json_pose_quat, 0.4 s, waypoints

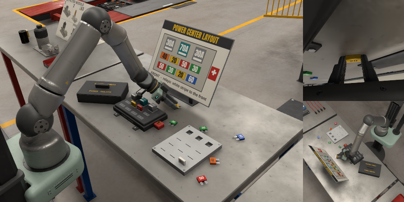R 606 -182 16, 36 -61 -71, 86 51 0, 28. Base. Camera -341 -796 767, 66 52 -54, 59 -80 -5
{"arm": {"position": [0.606, -0.182, 0.016], "rotation": [0.333, 0.459, 0.801, -0.191], "gripper": 0.028}, "base": [0.000, 0.000, 0.000]}

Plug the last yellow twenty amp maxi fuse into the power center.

{"arm": {"position": [0.606, -0.183, 0.029], "rotation": [0.329, 0.459, 0.803, -0.190], "gripper": 0.001}}
